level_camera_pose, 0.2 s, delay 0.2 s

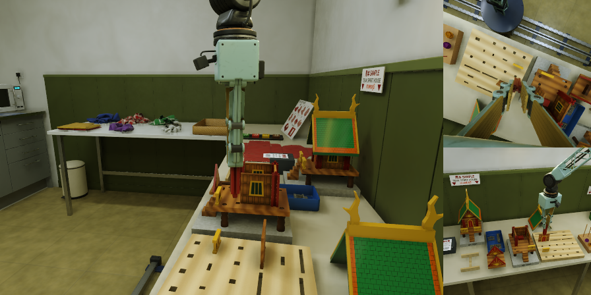R 30 166 623, 1 100 -1, -8 1 100, 19. Camera 427, 0 23 97, 100 0 0
R507542406501600499492501600019

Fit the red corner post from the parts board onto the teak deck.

R509531427500600500475500597000
